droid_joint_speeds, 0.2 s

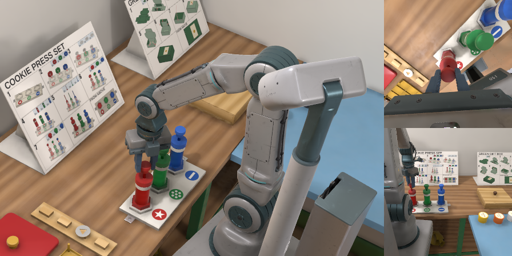R joints -4 0 3 135 0 45 38, 369 38 168, 0 0 -100, -52 -85 0, 30. Torso joints 531. Base. Camera -344 1019 1367, 39 -65 -65, -78 -61 13

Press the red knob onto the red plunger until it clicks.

[0.00, 0.01, 0.00, 0.00, 0.00, 0.00, 0.00, 0.84, 0.000, 0.000, 0.000, 0.00]
